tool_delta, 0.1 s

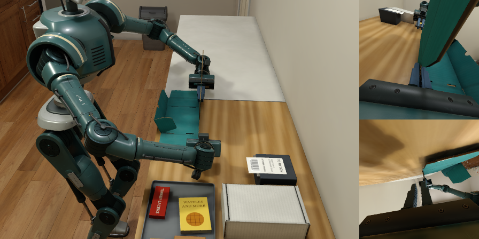R 86 757 1041, 7 37 93, -100 0 7, 12. L 91 763 1351, -8 35 -93, -100 0 8, 2. Base. Camera 1673, 0 54 84, 100 0 0

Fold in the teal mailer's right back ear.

R497485527501501500500 L500500500500500501498 B500500500
